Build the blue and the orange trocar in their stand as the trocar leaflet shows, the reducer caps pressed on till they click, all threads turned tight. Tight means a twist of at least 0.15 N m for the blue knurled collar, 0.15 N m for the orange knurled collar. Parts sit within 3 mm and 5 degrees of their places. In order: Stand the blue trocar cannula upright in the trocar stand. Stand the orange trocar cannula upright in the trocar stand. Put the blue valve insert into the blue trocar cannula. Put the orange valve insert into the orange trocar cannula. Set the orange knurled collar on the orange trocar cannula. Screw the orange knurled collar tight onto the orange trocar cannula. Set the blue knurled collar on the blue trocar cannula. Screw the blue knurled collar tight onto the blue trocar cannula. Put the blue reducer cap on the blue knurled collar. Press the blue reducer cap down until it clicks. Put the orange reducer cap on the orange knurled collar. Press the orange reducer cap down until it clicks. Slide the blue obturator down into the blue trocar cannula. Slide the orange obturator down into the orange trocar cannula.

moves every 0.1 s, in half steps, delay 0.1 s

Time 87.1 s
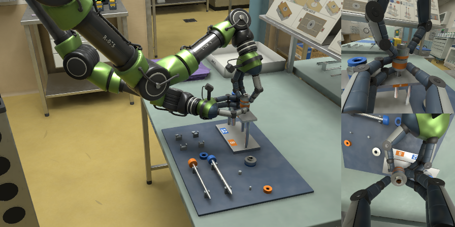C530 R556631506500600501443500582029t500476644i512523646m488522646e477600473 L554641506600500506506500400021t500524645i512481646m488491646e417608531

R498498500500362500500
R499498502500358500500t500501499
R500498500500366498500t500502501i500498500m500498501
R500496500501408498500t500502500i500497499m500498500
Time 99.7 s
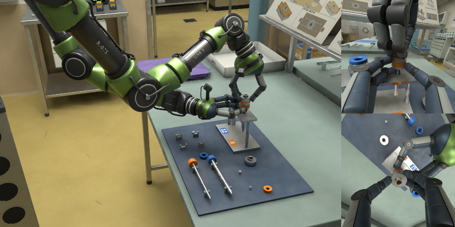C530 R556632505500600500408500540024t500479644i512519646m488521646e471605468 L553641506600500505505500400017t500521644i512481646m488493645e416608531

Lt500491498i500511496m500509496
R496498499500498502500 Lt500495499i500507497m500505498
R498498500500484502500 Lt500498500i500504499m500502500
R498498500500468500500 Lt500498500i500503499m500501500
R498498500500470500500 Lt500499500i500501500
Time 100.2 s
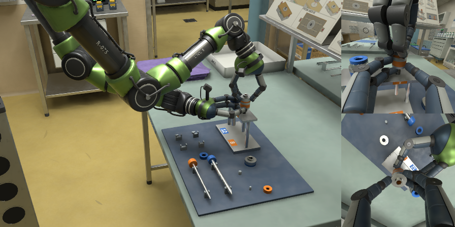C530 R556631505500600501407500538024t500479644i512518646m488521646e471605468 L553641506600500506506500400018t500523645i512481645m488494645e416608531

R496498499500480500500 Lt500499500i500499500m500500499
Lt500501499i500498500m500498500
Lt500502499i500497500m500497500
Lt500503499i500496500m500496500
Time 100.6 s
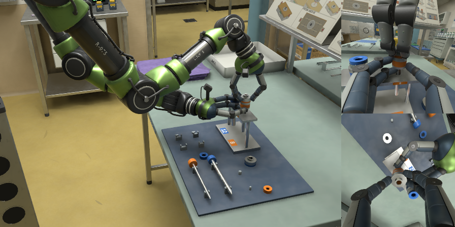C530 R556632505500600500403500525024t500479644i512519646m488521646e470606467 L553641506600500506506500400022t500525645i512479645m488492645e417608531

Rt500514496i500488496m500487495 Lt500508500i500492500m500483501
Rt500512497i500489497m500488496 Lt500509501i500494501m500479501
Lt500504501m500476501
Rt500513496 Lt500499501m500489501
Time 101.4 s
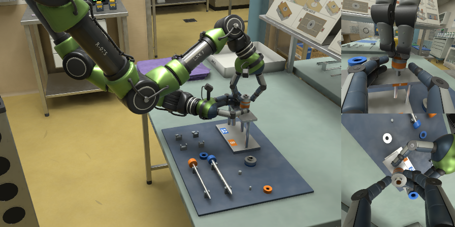C530 R556632505500600500403499525025t500478645i512519647m488521646e470606467 L553641506600500506506500400043t500530646i512472646m488469646e417608531

hold
hold
R496496501500486498500
R496496501500472498500
R496496501500452498500 L498496499498498500500
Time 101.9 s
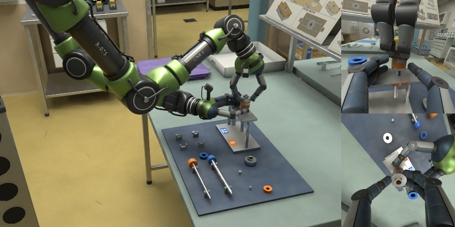C530 R556632505500600500402500521025t500478645i512519647m488521646e470606467 L553641506600500506506500400041t500529645i512472646m488471646e417608531

R496494501501440496500
R498496500501442496500
R498494499501454496500
R498496500500474498500 L496498501
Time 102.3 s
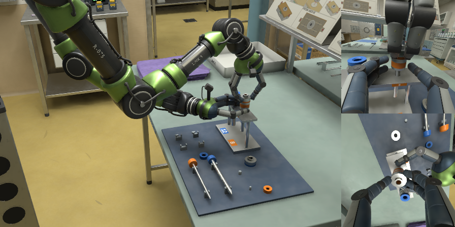C530 R556631505502600501401502490025t500478645i512519647m488521646e468608464 L554641506600500507507500400041t500529645i512472646m488471646e417608531

hold
hold
hold
hold
L498496500501500498500
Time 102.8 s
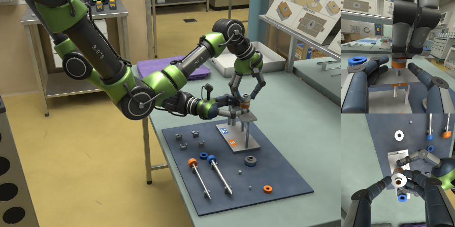C530 R556631506502600500402502482025t500478645i512519647m488521646e468608463 L553641506600500507507500400041t500529645i512472646m488471646e417608531

Lt500496500i500504500m500504500
L499494502i500505500
Lt500495500m500505500
Lt500496500i500505500m500504500
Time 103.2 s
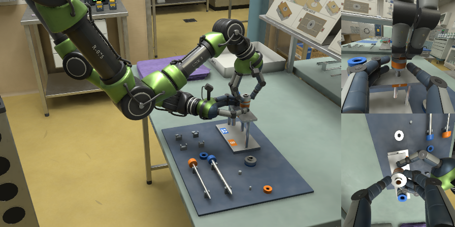C530 R556631505502600500402502482025t500478645i512519647m488521646e468608463 L554641506600499507507500400034t500526645i512476646m488474646e417608531

L496498501t500496500i500504500m500504500
Lt500501500i500504500m500504500
Li500505500m500504500
Li500499500m500504500
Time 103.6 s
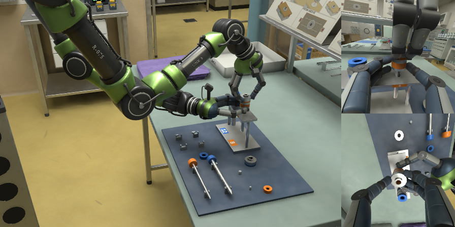C530 R556631505502600500402502482025t500478645i512519647m488521646e468608463 L554641506600499507507500400029t500525646i512479647m488479646e417608531

Li500499500m500504500
Lm500504500
Lm500504500
Lm500505500
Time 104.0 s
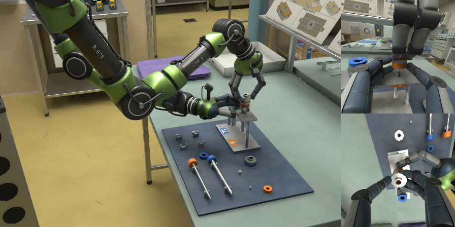C530 R556631506502600500402502482025t500478645i512519647m488521646e468608463 L554641506600499507507500400028t500526645i512479647m488483646e417608531

Lm500505500
Lm500505500
Lm500505500
Lm500506500
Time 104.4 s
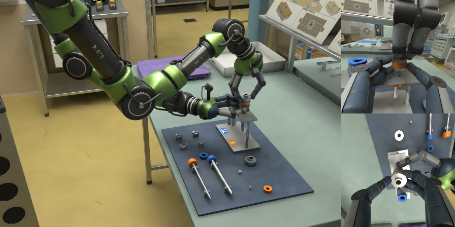C530 R556631505502600500402502482025t500478645i512519647m488521646e468608463 L554641506600499507507500400026t500526645i512479647m488488647e417608531

Lm500506500
Li500501500m500502499
Lt500491498i500507498m500507497
Lt500482494i500513495m500512493
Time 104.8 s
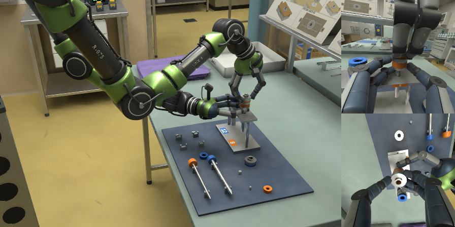C530 R556631505502600500402502482025t500478645i512519647m488521646e468608463 L554641506600499507507500400025t500526645i512479647m488490647e417608531

Li500512496m500513494
Lm500513494
Lt500485495
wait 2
R496498501500506500500
R496498499500514500500
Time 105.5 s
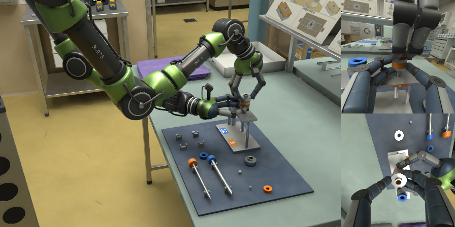C530 R556631505502600500402502482025t500478645i512519647m488521646e468608463 L554641506600499507507500400021t500523645i512481646m488491646e417608531

R496498499500522500500
R496498499500524500500
R494498501500524500500
R494498501500524498500t500515495i500489495
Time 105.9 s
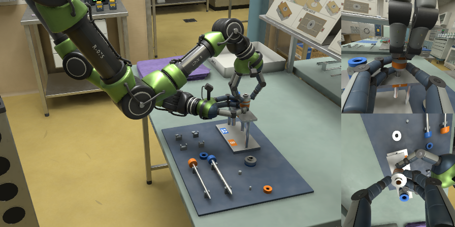C530 R556631505502600500400502494025t500478644i512518647m488521646e468608464 L554641506600499507507500400021t500523644i512481646m488491647e417608531

R496498501500524498500t500517494i500487495m500486495
R496498501500524500500t500519493i500486494m500484494 L496498501500500500500t500487496i500513496m500514494
R498496500500520500500t500520492i500485494m500483493
R498496500500514500500i500486495
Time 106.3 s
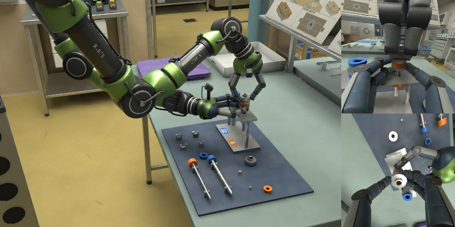C530 R556631505502600500400502506024t500479644i512517646m488522646e468608464 L554641506600499506506500400020t500523644i512480647m488490647e417608531

R498496500500510500500m500482493 Lt500485495i500516494m500516493
R496496501500508500500 Lt500487496i500514495m500514494
R496496501500508500500
R496496501500508498500
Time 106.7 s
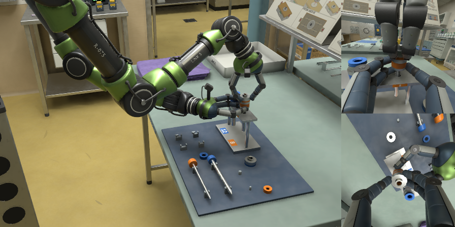C530 R556631505502600500401502513023t500479644i512517646m488522646e468607465 L554641506600500506506500400020t500522644i512480647m488490647e417608531

R498496500500508498500
R496498501500500500500 L496498501500500500500
hold
hold
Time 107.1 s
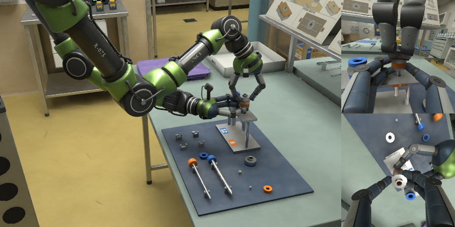C530 R555631505502600500401502516023t500479644i512517646m488522646e468607465 L554641506600500506506500400020t500522644i512480647m488490647e417608531

hold
hold
R498496500500506500500
R496496501500512500500
R496496501500516500500
